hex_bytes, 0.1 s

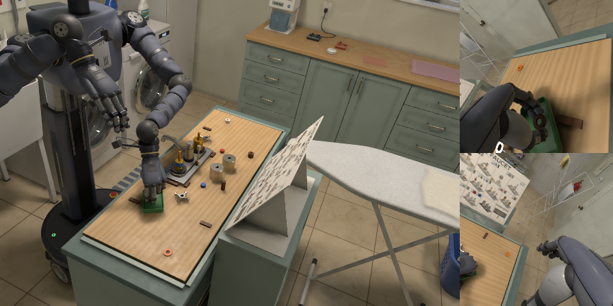R -250 516 826, 0 100 0, 83 0 -55, 96, tips 15 -12 123, 21 106 124, 4 106 125, -13 107 122, -28 104 102. L -167 880 928, 0 100 0, -34 0 94, 22, tips 15 -28 125, 24 -65 125, 7 -65 125, -10 -41 60, -21 -41 54. Base. Camera 1774, 7 58 81, 99 -12 0

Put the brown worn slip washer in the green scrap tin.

8008008008008008000008008008008008008008008008008008008008008008007FC7FD82880280C7FFEE07FF814807800800800800800800800800800800800800800800800
